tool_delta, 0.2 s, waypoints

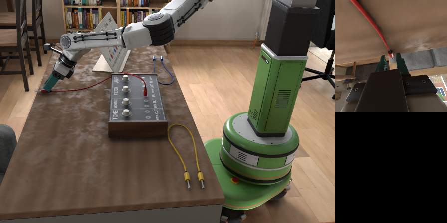R -446 623 1231, -61 79 -9, 15 0 -99, 30. Base. Camera 655, 3 50 86, 100 -6 0

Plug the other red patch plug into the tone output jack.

R504500513500500500501 B500500500
